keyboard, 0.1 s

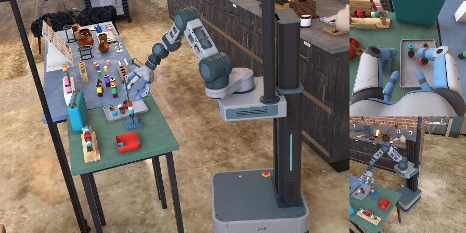R -334 893 1975, -67 71 -21, 27 50 82, 74, tips 0 -46 158, 46 0 158, 0 47 158, -47 0 158. Base. Camera 1013, -6 47 88, 99 12 0

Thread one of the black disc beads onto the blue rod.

> a16 f3 w14
